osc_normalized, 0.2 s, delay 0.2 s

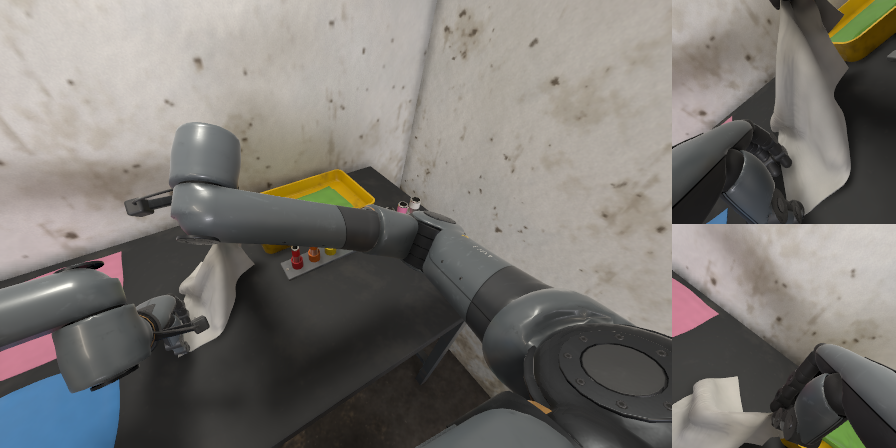R 548 37 965, 2 3 -100, 99 13 2, 0, tips 15 35 122, 23 45 123, 6 46 124, -13 48 121. L 450 153 817, 2 -1 -100, -99 -12 -2, 39, tips 16 -18 124, 26 -74 125, 6 -74 124, -15 -74 121. Base. Camera 127 -32 1311, 68 -28 -68, -38 -92 0

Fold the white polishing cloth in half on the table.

[0.000, 0.000, 0.000, 0.000, 0.000, 0.000, 1.00, 0.000, 0.000, 0.000, 0.000, 0.000, 0.000, 0.000, 0.000, 0.000, 0.000, 0.000, 0.000, 0.000, 0.000, 0.000, 0.000, 0.000, 0.000, 0.03, 0.002, -0.006, 0.001, 0.000, 0.000, 0.000, 0.000, 0.000, 0.000, 0.000, 0.000, 0.000, 0.000, 0.000, 0.000]
